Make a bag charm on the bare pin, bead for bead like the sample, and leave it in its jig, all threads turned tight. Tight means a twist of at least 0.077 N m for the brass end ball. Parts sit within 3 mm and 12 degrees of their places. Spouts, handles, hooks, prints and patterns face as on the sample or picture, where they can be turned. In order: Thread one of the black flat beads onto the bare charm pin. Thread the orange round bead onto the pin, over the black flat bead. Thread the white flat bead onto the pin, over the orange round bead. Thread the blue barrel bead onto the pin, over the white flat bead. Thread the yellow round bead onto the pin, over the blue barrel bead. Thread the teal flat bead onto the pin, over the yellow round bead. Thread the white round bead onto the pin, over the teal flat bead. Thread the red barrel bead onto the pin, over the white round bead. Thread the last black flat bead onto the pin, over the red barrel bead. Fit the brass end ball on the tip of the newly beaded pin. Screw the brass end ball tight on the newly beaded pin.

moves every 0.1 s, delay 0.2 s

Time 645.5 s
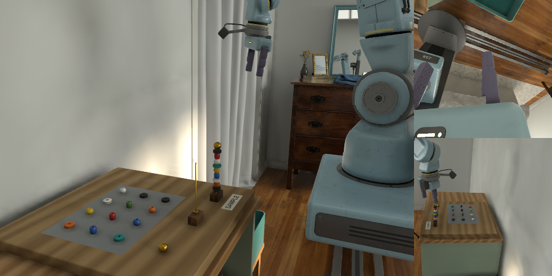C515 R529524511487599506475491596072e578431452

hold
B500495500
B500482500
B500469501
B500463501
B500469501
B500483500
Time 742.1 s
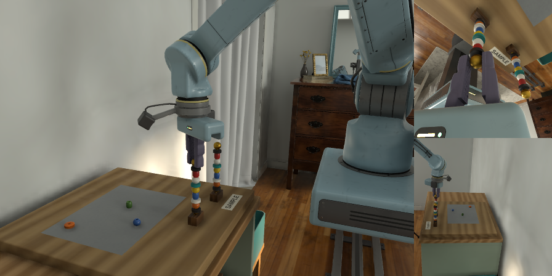C515 R493563418501600500461500592016e553469383

R503500501501533500500
R502500501500518500500
R501501501500506500500
hold
hold
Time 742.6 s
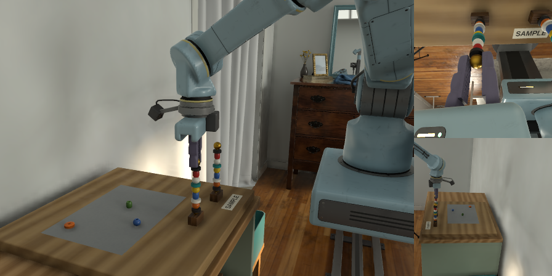C515 R494563418500600500522500598016e555475377

R500500500500500500512
hold
hold
hold
R500500500501498500500
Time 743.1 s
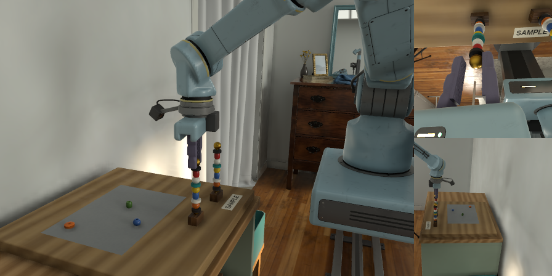C515 R494563418500600500522500597028e554475377

R499500501501487500500
R498500502500474500500
R497500503500461500500
R496500502500450500500
R495500499499446500500
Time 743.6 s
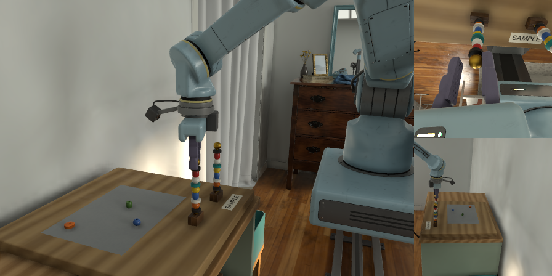C515 R493563419500600500496500600028e553471382

R495500498499445500500
R496499496500446500500
R496499495500446500500e496487520
R497500494500445500500e496488520
R499500494500445500500
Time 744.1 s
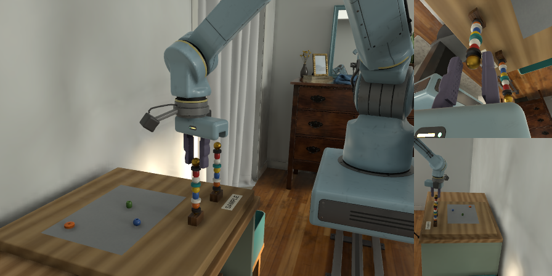C515 R491563418500600500413500549028e550460395

R501499494500446500500
R501500494500446500500
R502500494500446500500
R504500495500445500500
R505500496500445499500
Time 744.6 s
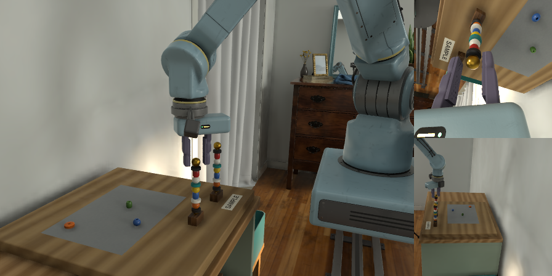C515 R491563415500600500413500450028e548454407

R505500497500446499500
R506500498499446500500
R507499499499445500500e499493519
R507499501500446500500e499495517
R506500502500446500500e498495519
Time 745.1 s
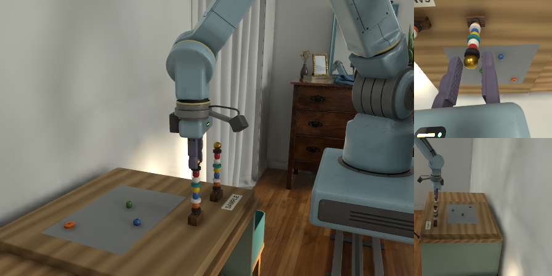C515 R494563413500600500499500400028e546450419

R505500504499446500500e496496520
R504500504499445500500
R504500505500445500500
R503500506500446500500
R501500506499446500500
